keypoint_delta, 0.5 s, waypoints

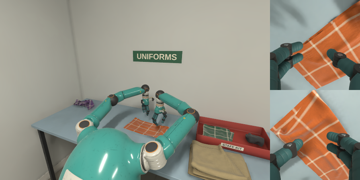R 179 625 1039, 0 100 0, -90 0 -43, 42, tips 0 -31 145, 12 29 146, -12 29 147. L 85 627 1223, 3 100 6, 29 5 -95, 42, tips 0 30 146, 12 -29 147, -12 -29 146. Base. Camera 735, -1 32 95, 100 3 0

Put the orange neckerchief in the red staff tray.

R420528504509500461490500538t500500500i500500500m500501500 L533528471517498510475503475t500500500i500500500m500500500 B500500500
